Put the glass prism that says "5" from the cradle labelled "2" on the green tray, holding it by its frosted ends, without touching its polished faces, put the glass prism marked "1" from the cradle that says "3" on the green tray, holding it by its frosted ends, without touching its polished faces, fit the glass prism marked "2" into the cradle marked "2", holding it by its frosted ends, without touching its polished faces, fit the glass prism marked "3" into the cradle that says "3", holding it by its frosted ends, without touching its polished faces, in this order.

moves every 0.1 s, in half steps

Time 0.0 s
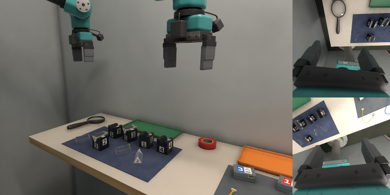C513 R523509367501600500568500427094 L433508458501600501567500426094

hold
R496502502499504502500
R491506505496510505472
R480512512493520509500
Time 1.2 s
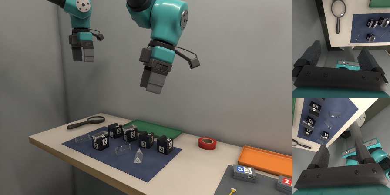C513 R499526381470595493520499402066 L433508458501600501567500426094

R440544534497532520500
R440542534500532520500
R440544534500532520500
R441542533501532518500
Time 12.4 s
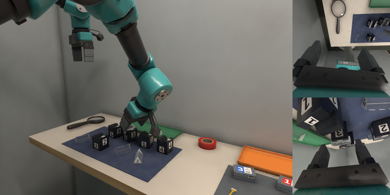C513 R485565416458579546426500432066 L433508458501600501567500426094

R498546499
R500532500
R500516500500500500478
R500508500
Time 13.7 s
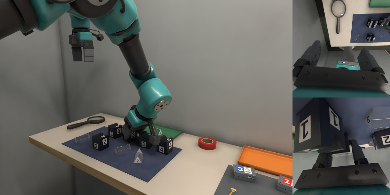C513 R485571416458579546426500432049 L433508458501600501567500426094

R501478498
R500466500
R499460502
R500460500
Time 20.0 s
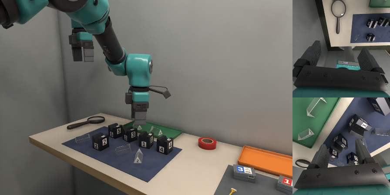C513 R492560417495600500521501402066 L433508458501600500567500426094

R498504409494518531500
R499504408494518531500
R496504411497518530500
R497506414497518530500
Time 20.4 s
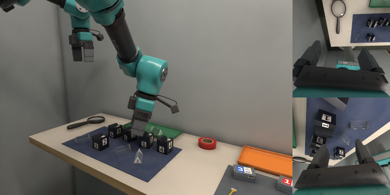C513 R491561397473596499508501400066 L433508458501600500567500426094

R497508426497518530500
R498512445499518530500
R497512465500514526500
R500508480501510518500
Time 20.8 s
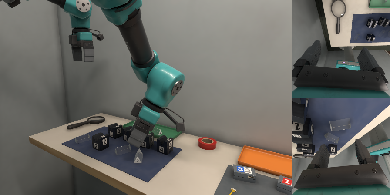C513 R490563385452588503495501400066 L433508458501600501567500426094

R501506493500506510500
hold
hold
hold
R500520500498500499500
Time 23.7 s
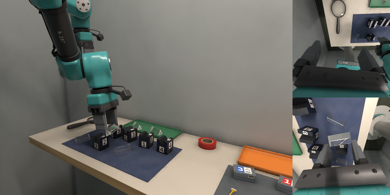C513 R466559398515599492458499409049 L433508458501600501567500426094

R457508525485518468500
R466510521484518469500
R474512517482516471500
R484512510486514476500
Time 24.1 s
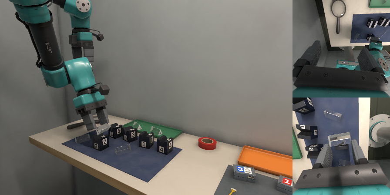C513 R459560403533592480448500415049 L433508458501600501567500426094

R492508504488510483500
R497504500495506491500
R500502500498502496500
hold
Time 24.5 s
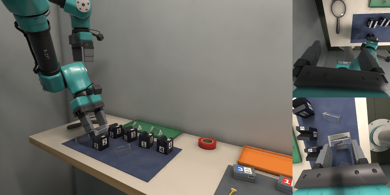C513 R457562404541587471442500418049 L433508458501600501567500426094

hold
R496502505498500499500
R491506508495500496500
R491512508497500495500
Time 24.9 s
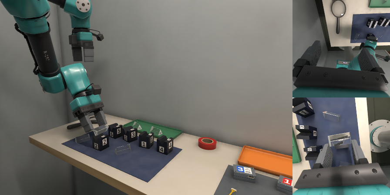C513 R456562405542585470442500418049 L433508458501600501567500426094

R493518505497500495500
R498524503
R499524502
R500518500
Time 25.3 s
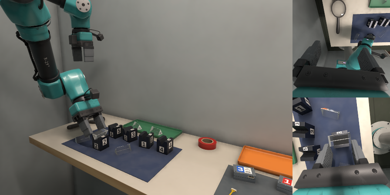C513 R456567405544584468442500418049 L433508458501600501567500426094

R500512500
hold
hold
hold
R500500500502500501511
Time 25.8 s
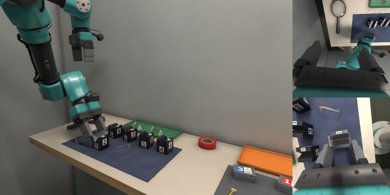C513 R456568405544584468442500418049 L433508458501600501567500426094

hold
hold
hold
hold
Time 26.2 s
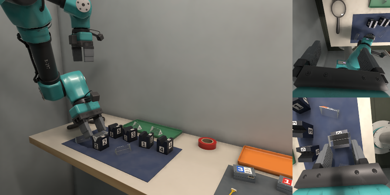C513 R456568405544584469442500418049 L433508458501600501567500426094

hold
hold
hold
R500494500
R500482500
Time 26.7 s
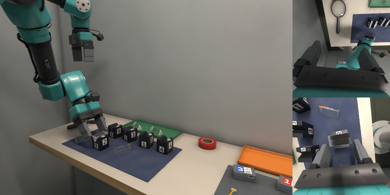C513 R456568405544584469442500418060 L433508458501600501567500426094

R504470498502502501500
R512458494503510505500
R530458488507518511506
R547466479512522514500
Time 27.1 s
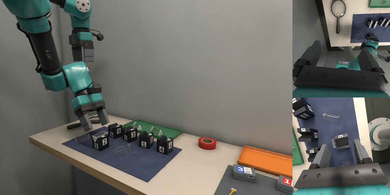C513 R459560404538587468437500423060 L433508458501600501567500426094

R563482471514526514500
R575500463516528515500
R574518464514526514500
R565528469516526512500
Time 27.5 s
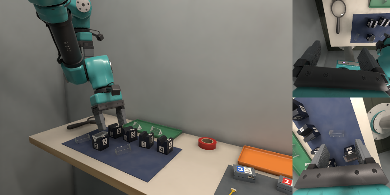C513 R474559397522594473423500437066 L433508458501600501567500426094

R543532481515524510500
R526524490514520508500
R511514496508514506500
R504504498503506502500
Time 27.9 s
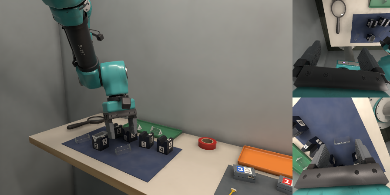C513 R480565394513597479414500449066 L433508458501600501567500426094

hold
hold
R499520502
R499540502
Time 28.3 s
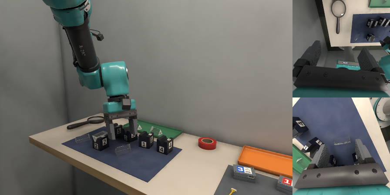C513 R480566394512597479414500449066 L433508458501600501567500426094

R500550500
R500550500
R500536500
R498520499503500500478
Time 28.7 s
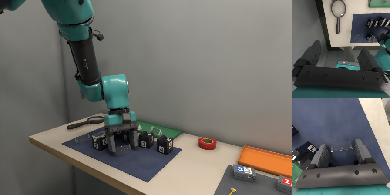C513 R480576394512597479414500449066 L433508458501600501567500426094

R500508500
R500504500500500500500
hold
hold
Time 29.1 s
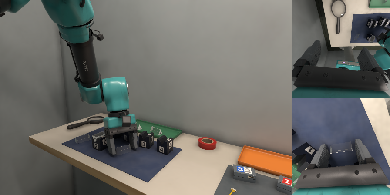C513 R480577394512597480414500449063 L433508458501600501567500426094

hold
hold
hold
hold
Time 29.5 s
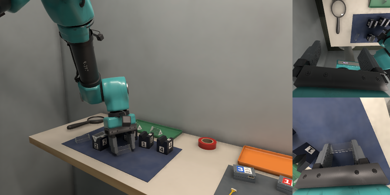C513 R480577394512597480414500449049 L433508458501600501567500426094

R500486500
R500468500
R502446504506500505500
R502432507514498508500
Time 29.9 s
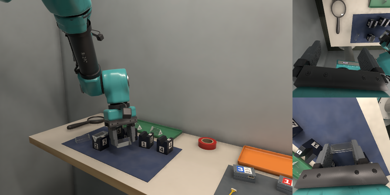C513 R480569394510598483414500449049 L433508458501600501567500426094

R506430512520494513500
R506442518525494517500
R509456525528494519500
R509472527528494519500
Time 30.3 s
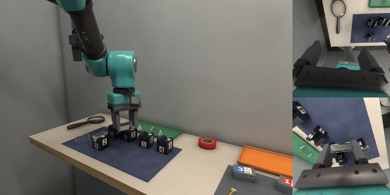C513 R481558398500600500416500446049 L433508458501600501567500426094

R512486527530494521500
R509496527530494521500
R509500527528492519500
R511500529528492519500
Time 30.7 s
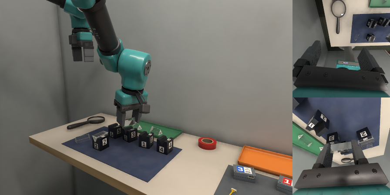C513 R484556405483596523420500440049 L433508458501600501567500426094

R511500529527494521500
R511502529528494522500
R511502529528494522500
R510502526525494523500
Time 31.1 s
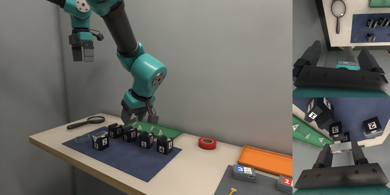C513 R486557411467585540422500437049 L433508458501600501567500426094

R507506521525492523500
R506508518525494523500
R506508512522496520500
R502506507516496515500
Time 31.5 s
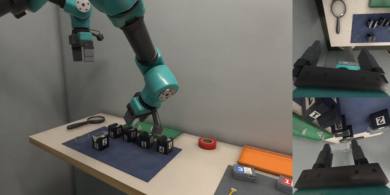C513 R487558414455573551425500434049 L433508458501600501567500426094

hold
R500502500503498502500
hold
hold
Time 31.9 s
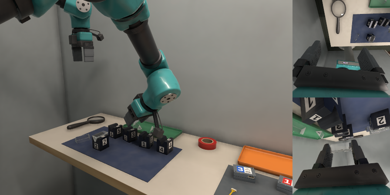C513 R487559414451569553426500433049 L433508458501600501567500426094

R492504507
R483512515
R483520515
R489528511
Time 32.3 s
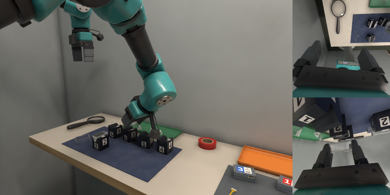C513 R485562417451569553426500433049 L433508458501600501567500426094

R493536505
R497536500
R501528498
R500518500
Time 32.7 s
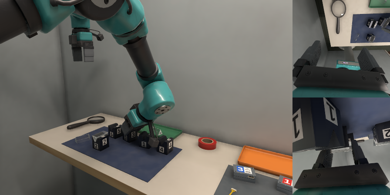C513 R484569417451569553426500433049 L433508458501600501567500426094

hold
R500502500
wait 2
R501502498500500500511
hold
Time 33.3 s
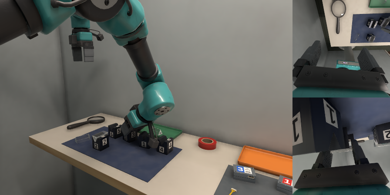C513 R484569417451569553426500433050 L433508458501600501567500426094

hold
hold
R499492502
R499478502
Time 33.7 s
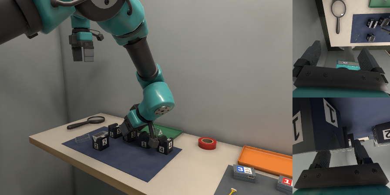C513 R484569417451569553426500433060 L433508458501600501567500426094

R500456500
R502432497
R503414490494500495534
R503404480486500486500
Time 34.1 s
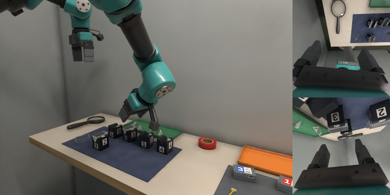C513 R484552416453572551426500433070 L433508458501600501567500426094

R506406464478500480500
R509412441473500476500
R512426423471500475500
R512442413471500475500
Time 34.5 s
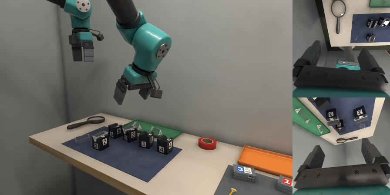C513 R486536404465586538426500433094 L433508458501600500567500426094

R513458416473500476500
R510474432478498480500
R507490459486498486500
R502498481
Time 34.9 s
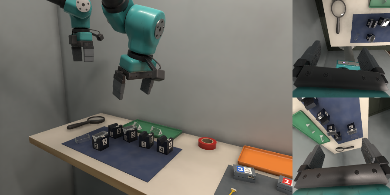C513 R488530390479595524426500433094 L433508458501600501567500426094

R501502496
hold
hold
hold
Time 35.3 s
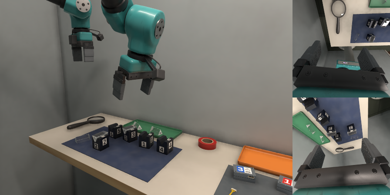C513 R488530389479595523426500433094 L433508458501600501567500426094

hold
hold
hold
hold
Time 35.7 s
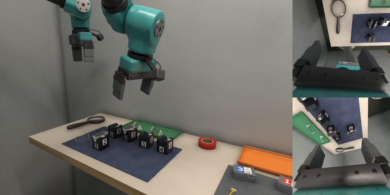C513 R488530390479595523426500433094 L433508458501600501567500426094

done
